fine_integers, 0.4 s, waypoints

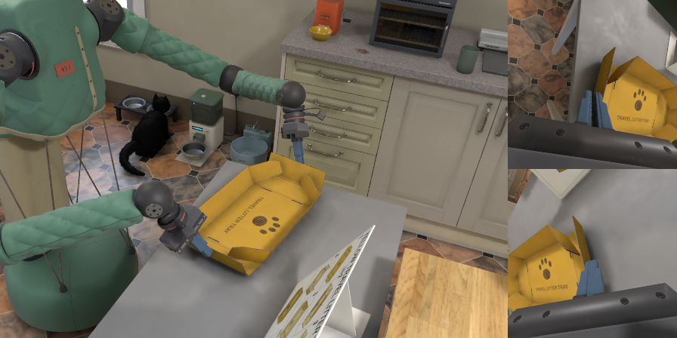R 831 -360 73, 48 33 -81, -15 -88 -45, 0. L 891 137 73, 39 -43 -82, -6 -89 44, 5. Camera 1305 -1240 1010, -31 76 -57, 91 42 6
83138,-35983,7313,-26305,3623,-6309,0,89096,13671,7260,26230,496,5507,530

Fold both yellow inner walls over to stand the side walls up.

83189,-35155,8461,-26229,3338,-6077,5358,89027,12719,8391,26136,291,5225,5595
